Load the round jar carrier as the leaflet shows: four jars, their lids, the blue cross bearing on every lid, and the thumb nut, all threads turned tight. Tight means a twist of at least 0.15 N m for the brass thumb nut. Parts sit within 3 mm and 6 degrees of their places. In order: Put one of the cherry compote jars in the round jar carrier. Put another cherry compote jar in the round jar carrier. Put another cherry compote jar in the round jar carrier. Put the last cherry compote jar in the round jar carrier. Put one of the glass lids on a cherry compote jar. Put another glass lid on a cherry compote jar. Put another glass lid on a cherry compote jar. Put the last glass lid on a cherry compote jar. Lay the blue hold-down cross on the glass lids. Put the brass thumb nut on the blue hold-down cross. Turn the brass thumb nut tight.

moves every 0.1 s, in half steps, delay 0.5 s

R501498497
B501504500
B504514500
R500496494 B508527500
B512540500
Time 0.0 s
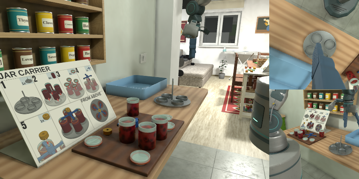C514 R580527537500600500470500405090e627408475

B514550500
B516556499
B517558499
B517557500
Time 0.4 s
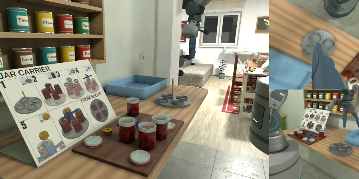C514 R578527535500600500470500405090e626408473

B515552500
B513544500
B510533500
B506520500
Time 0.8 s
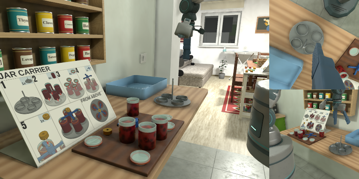C514 R565527514500600500470500405090e614408455

hold
hold
hold
hold
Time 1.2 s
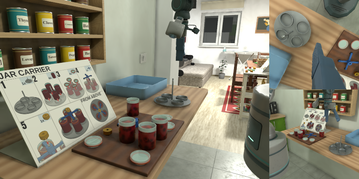C514 R552527496500600500470500405090e601408436

hold
hold
hold
hold
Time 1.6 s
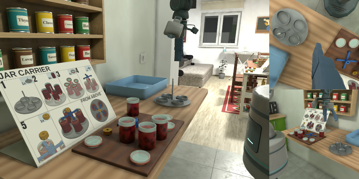C514 R551527494500600500469500405090e598408431

R488504476
R473512454500502500497
R457520432
R446526419500504500495
R444530413
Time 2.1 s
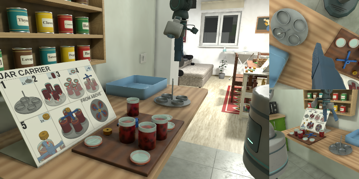C514 R551527494500600500470500405090e598408432

R443528412501504502500
R444528411499504503500
R443528412498504501495
R443528414498504501500
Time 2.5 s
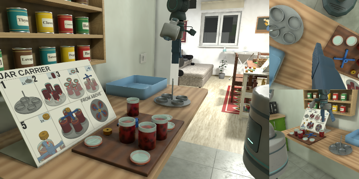C514 R545530486500600500469500405087e596408429

R444528412
R445530412499504503500
R443528413501504502496
R442528413500504500500
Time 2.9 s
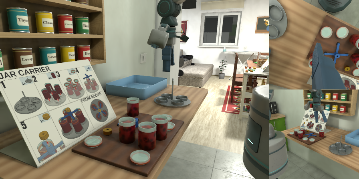C514 R532537467500600501465501406085e588409423

R443528413
R444530413499504503500
R442530414499504503496
R444530415498504501500
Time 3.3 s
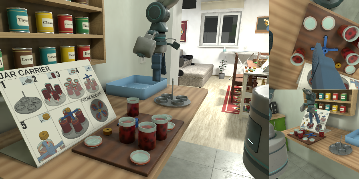C514 R520543449500600500463501407080e579412418

R443528416
R444528415498502501500
R448530418499504503497
R463534442
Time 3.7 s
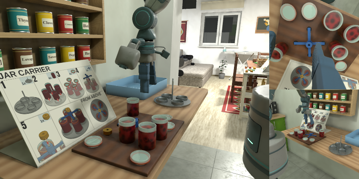C514 R507550430501600501460501408076e569416410

R479534470
R494520492
hold
hold
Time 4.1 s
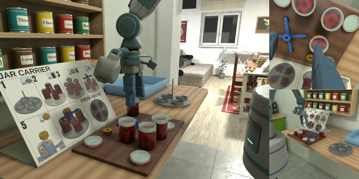C514 R494557412501600501458501409072e559423402

R503498501
hold
hold
R504496503
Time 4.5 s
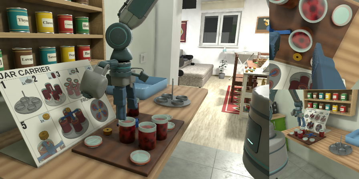C514 R488564403501600501457501410069e552429398

hold
hold
R503496501
hold
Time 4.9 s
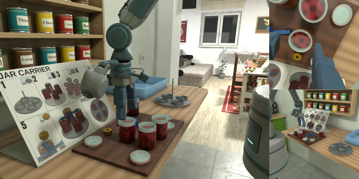C514 R488564403500600500457500410069e553429398

hold
R503510501
R503524501
R503534501
R503534501
R502530499
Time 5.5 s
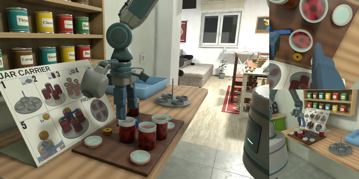C514 R488564403500600500457500410069e553429398

R504526500
R504514505
R505504506
R504498505
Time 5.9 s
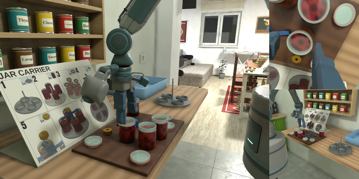C514 R488569403500600500457500410069e550432398

hold
R503496501
R503496501500502500475
hold
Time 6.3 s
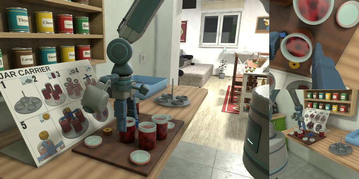C514 R489574403500600500457500410069e548435399

hold
hold
hold
hold
hold
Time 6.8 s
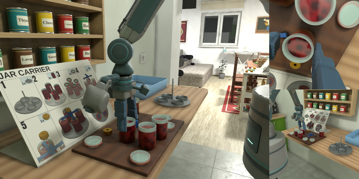C514 R489574404500600500456500410069e548435399

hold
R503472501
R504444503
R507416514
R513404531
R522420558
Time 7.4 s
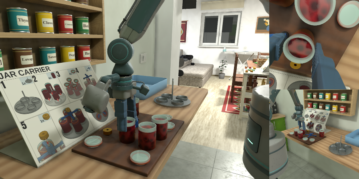C514 R489574404500600500456500410059e548435399

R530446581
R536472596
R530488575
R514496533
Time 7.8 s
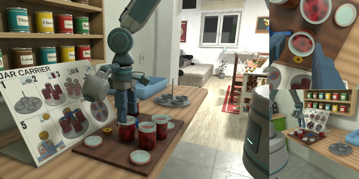C514 R489564405500600500456500410059e553429399

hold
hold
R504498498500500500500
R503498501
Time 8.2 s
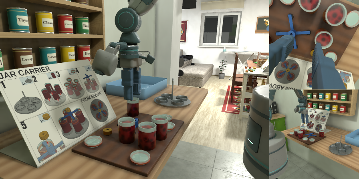C514 R495552421500600500456500410044e562421407

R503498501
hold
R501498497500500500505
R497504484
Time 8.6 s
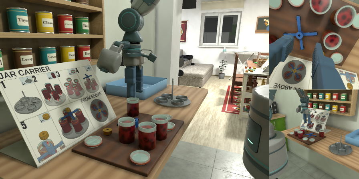C514 R496552425500600500456500410044e563421409

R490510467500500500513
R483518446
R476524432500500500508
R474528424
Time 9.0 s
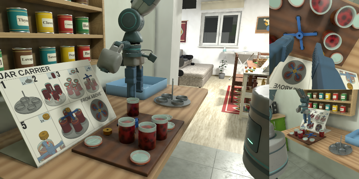C514 R496552425500600500456500410044e563421409

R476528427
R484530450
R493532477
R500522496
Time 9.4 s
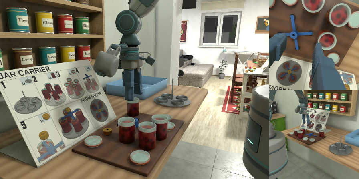C514 R494554419500600500456500410057e560422406

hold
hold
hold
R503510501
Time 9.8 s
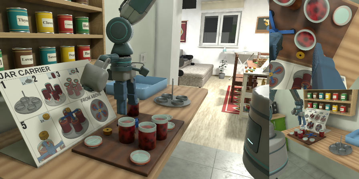C514 R488561404501600500456501410065e554428399

R503524501
R503532501500498500500
R503532501
R503530501
